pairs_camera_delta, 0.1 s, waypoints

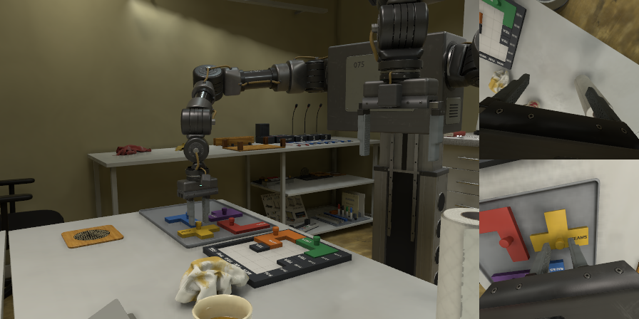R -119 176 1164, 1 99 13, -82 9 -56, 34. L 272 -14 688, 2 99 13, 70 8 -71, 110. Camera 1122, -2 -99 -13

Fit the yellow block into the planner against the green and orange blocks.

R: position x=+0 y=+12 z=+1 rotation rx=-0.2 ry=-0.8 rz=+0.1 | L: position x=+1 y=+0 z=+0
